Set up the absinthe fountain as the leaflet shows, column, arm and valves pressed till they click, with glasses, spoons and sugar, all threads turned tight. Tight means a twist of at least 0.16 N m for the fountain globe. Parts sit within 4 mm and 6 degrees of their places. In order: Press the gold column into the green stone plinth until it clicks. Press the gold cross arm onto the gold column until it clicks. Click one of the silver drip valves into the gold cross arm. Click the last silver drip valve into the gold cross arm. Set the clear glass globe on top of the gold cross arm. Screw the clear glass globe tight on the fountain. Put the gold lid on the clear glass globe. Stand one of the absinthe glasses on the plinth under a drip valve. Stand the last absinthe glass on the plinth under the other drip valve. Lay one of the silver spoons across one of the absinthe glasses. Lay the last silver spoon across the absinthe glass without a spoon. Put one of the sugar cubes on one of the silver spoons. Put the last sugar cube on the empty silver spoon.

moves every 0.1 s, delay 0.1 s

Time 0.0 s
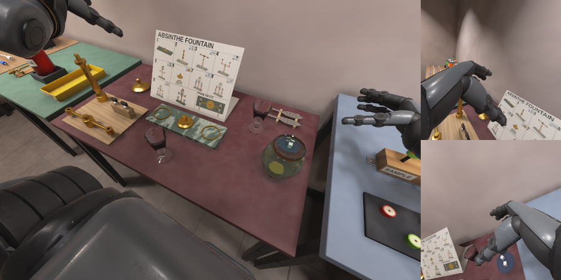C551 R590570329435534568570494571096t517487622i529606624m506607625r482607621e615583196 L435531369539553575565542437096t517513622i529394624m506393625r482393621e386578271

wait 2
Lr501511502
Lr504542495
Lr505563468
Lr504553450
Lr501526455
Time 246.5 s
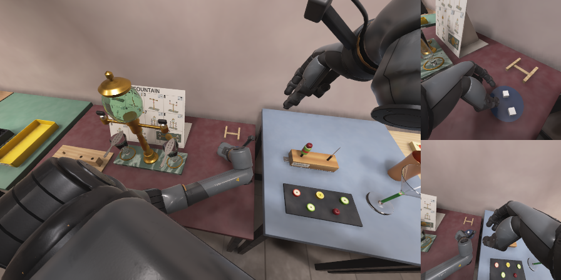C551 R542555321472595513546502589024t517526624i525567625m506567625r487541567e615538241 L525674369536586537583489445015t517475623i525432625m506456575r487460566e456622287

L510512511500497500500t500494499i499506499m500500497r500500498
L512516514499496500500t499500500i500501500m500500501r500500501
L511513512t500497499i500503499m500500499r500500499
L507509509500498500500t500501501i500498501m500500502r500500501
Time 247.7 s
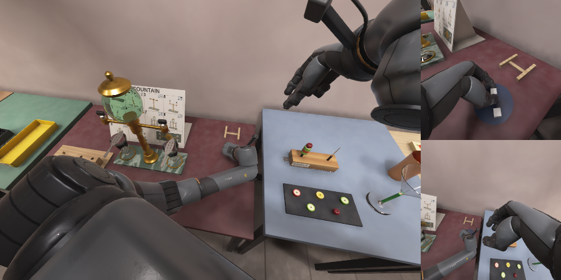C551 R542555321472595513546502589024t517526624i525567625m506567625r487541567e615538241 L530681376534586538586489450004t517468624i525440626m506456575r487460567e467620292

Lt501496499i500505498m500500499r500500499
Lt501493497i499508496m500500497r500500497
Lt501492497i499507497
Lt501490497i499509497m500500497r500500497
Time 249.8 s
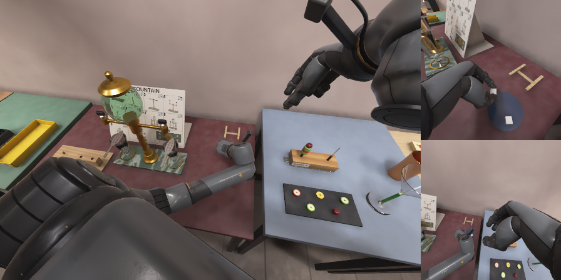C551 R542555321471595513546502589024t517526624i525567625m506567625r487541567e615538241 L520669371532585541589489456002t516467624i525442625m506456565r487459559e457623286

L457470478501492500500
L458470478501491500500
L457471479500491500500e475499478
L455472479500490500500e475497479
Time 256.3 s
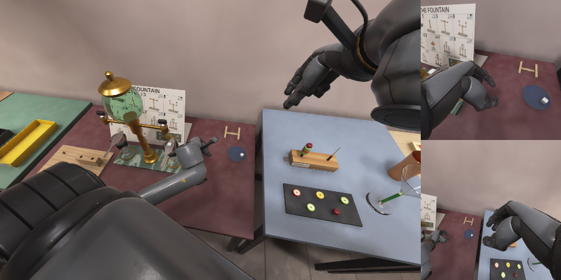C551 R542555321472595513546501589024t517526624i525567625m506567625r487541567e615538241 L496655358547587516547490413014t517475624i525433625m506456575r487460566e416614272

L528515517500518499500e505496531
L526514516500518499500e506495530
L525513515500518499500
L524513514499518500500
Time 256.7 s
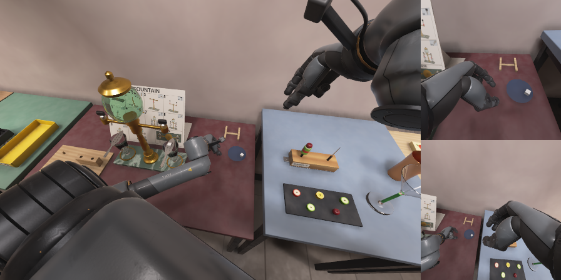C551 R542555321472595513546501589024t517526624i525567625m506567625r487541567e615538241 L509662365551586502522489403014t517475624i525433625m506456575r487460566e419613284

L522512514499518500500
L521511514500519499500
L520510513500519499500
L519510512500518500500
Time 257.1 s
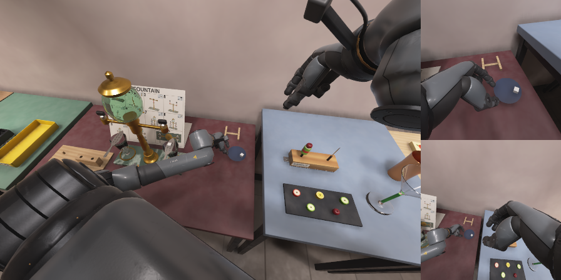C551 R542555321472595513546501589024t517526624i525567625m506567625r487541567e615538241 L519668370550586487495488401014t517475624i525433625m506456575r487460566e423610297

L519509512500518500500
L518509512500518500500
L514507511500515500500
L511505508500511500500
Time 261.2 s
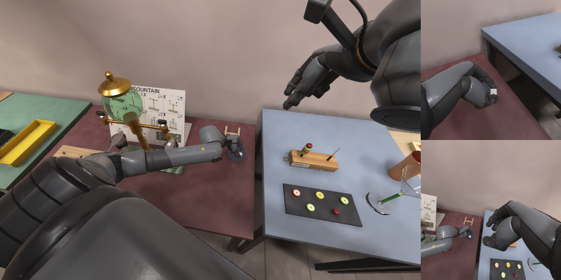C551 R542555321471595513546502589024t517526624i525567625m506567625r487541567e615538241 L532664360547584473467488406003t517469624i524442625m506456569r487459561e424605305

L457482470498485498500t501493498i500506498m500500498r500500498e460494457
L454483474498486498500t501492498i499507498m500499498
L451484479499486498500m500499498r500499498
L449484483499486499500m500499498
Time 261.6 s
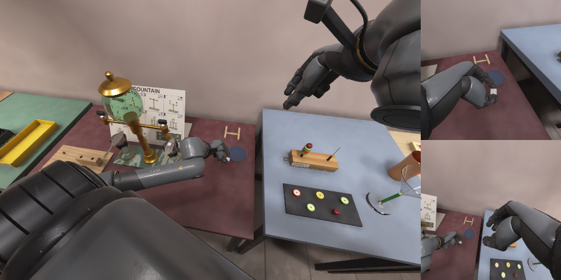C551 R542555321471595513546502589024t517526624i525567625m506567625r487541567e615538241 L514655348554583483488487402002t516468623i524442625m506456567r487459560e407603287

L448485486499487499500
L448485490499488499500
L447486492499488499500
L446486494499488500500
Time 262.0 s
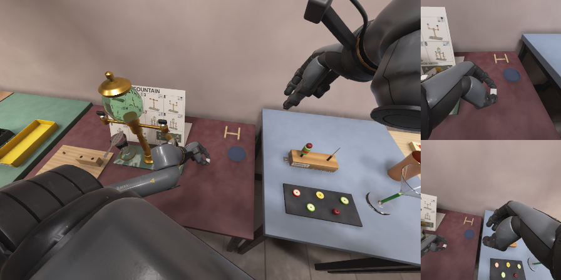C551 R542555321472595513546502589024t517526624i525567625m506567625r487541567e615538241 L492648342558581493507487401003t516468623i524442625m506455566r487458559e394594267

L446486496499489500500
L447487498499490500500e486464468
L446488500499490500500e489463471
L446488501499491500500
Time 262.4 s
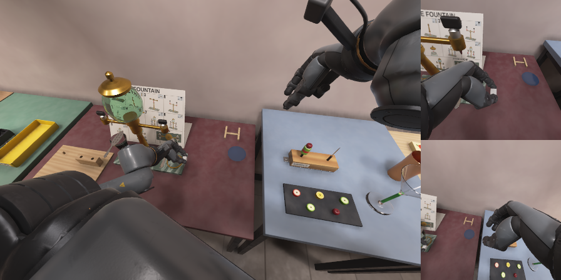C551 R542555321472595513546502589024t517526624i525567625m506567625r487541567e615538241 L469641341558581501523485404003t516468623i524442625m506455566r487458559e387580251

L446489503499492500500e500476470
L446489504500492501500e513501461
L446490504500493501500e520515459
L447491503500494501500e519515469
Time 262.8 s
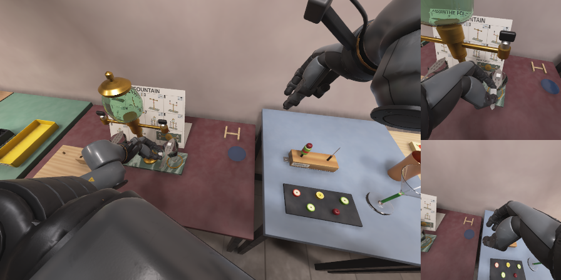C551 R542555321472595513546502589024t517526624i525567625m506567625r487541567e615538241 L445636342558581508535484408003t516468623i524442625m506455566r487458559e387570237

L447492505500495501500e513510480
L446494506500496501500t502494499e507505490
L446495508500497502500t502496499i499505498m500501501e504506497
L445497509m500501502r500501501e505514502
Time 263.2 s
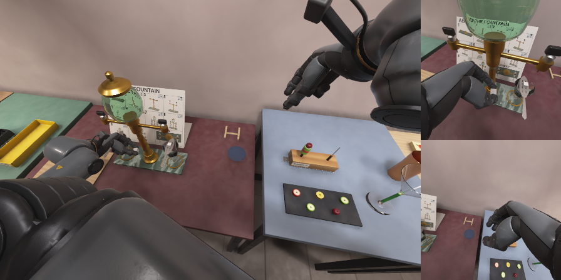C551 R542555321472595513546502589024t517526624i525567625m506567625r487541567e615538241 L422632344556582512542485410003t516468623i524442625m506455566r487458559e393574228

L446498510500500502500r500501502e507523508
L448503512500503502500t502495499m500500502e507530516
L451508515500506503500t502494498i500506498m500500501e506533526
L461513520501509503500t502493498e501527534
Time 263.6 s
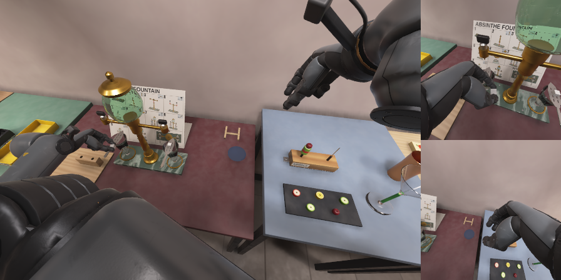C551 R542555321472595513546501589024t517526624i525567625m506567625r487541567e615538241 L399632348554583512542486410003t517469624i524442625m506456568r487459560e395583232

L476517525501513503500t501492498i499507498m500500499r500500499e494514539
L491517532500515503500m500500498r500499498
L505514539500515502500
L511510537501512502500i499508497m500500498
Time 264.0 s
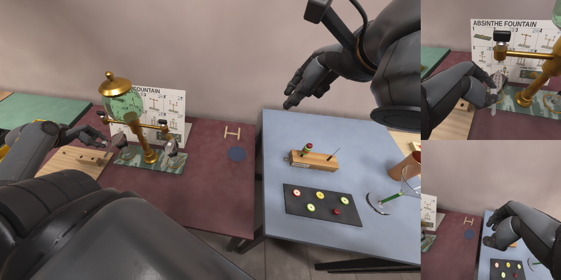C551 R542555321472595513546501589024t517526624i525567625m506567625r487541567e616538241 L388639358553584503525487404003t517468623i524442625m506456567r487458560e394591248

L511506528501508502500r500500499
L507502516500504501500
Lt502494499i499506498
Lt502496499i500505498m500500501r500500501
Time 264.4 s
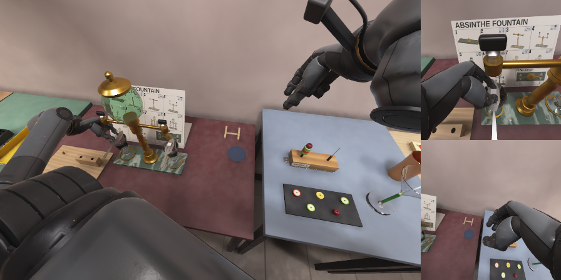C551 R542555321472595513546502589024t517526624i525567625m506567625r487541567e615538241 L391642370552585496512488402002t517468623i524442625m506456565r487458558e393592263

Li500504499m500500502r500501502
hold
Lt501495499m500500502r500501502
hold
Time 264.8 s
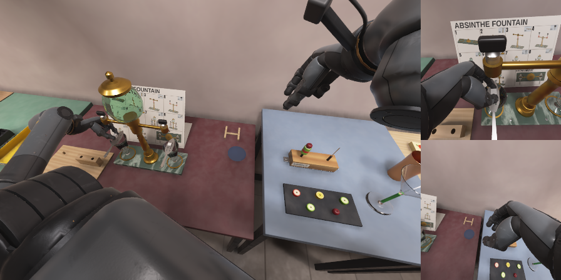C551 R542555321472595513546502589024t517526624i525567625m506567625r487541567e615538241 L392642371552585496512488402003t517469623i524442625m506456567r487459560e393592263

L501501501
L501503501
L500505502501500501500
L500505502
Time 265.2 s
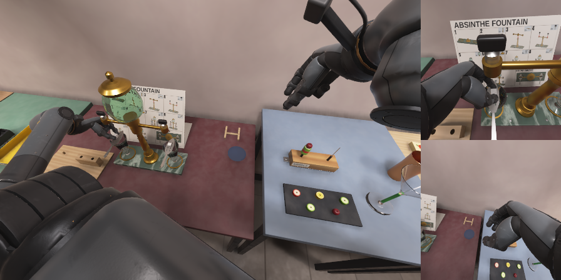C551 R542555321472595513546502589024t517526624i525567625m506567625r487541567e615538241 L392643371552585496512488402003t517468624i524442625m506456568r487459561e393592263

L500505501501499501500
L500504500
L500503500
L500502500
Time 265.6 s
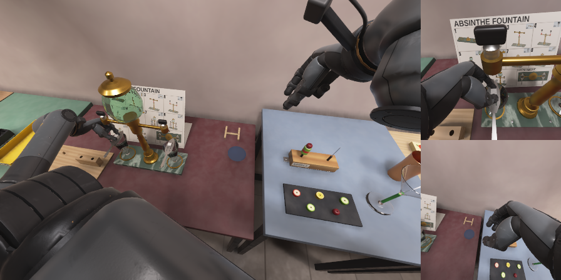C551 R542555321472595513546502589024t517526624i525567625m506567625r487541567e615538241 L392645372551586498513489401003t517468624i524442625m506456568r487459561e394593263

L501502500
hold
L500500500t500498499i500503499
Lt499500500i500501500
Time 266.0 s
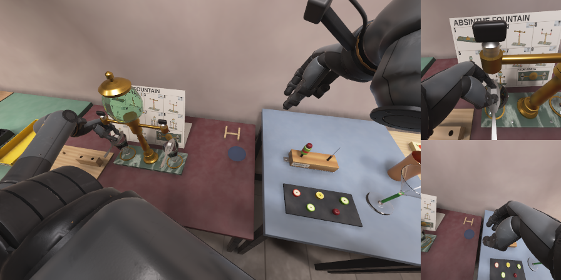C551 R542555321472595513546502589024t517526624i525567625m506567625r487541567e615538241 L392646372551586498513489401003t517468624i524442625m506456568r487459561e394594263

Lt500501500i500499500
Lt500502500i500498500
Lt500502500i500497500
Lt500503500i500497500
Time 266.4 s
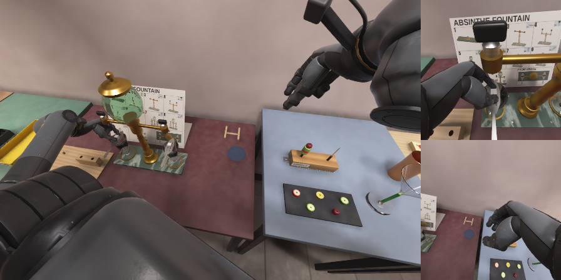C551 R542555321472595513546502589024t517526624i525567625m506567625r487541567e615538241 L392646372551586498513489401005t517470624i525440626m506456568r487459561e394593263

Lt500504500i500497500
Li500497500
Lt500501500
Lt500498500
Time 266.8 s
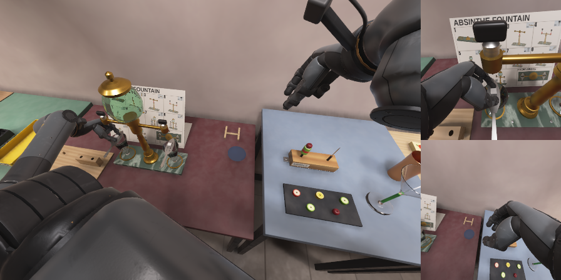C551 R542555321472595513546502589024t517526624i525567625m506567625r487541567e615538241 L392646372551586498513489401010t517474624i525437625m506456568r487459561e394594263

L500499500
hold
L500498500i500498500m500500501r500500501
L500497500i500499500m500500504r500501503
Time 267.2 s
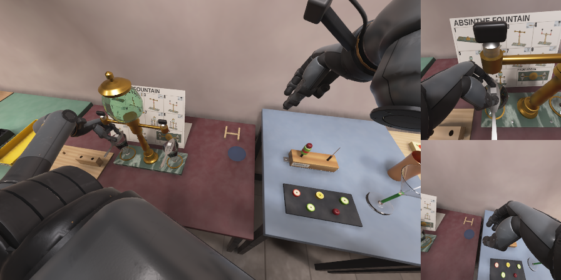C551 R542555321472595513546502589024t517526624i525567625m506567625r487541567e615538241 L392645372551586498513489401009t517472624i525436625m506456568r487459561e394593263

Lm500500505r500501504
Lm500500505r500500504
Li500501499r500500503
Lm500500502
